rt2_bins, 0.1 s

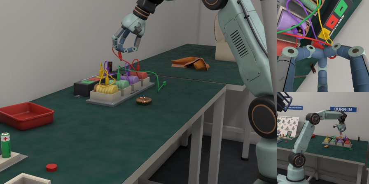R 588 -225 152, 47 14 -87, 88 5 48, 0, tips 0 -5 132, 8 4 133, -8 3 133. Base. Camera -85 1070 381, 40 -88 -26, -91 -42 3

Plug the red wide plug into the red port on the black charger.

0 140 137 126 129 119 120 216 128 128 128 128 128 128 128 128 128 128 128 128
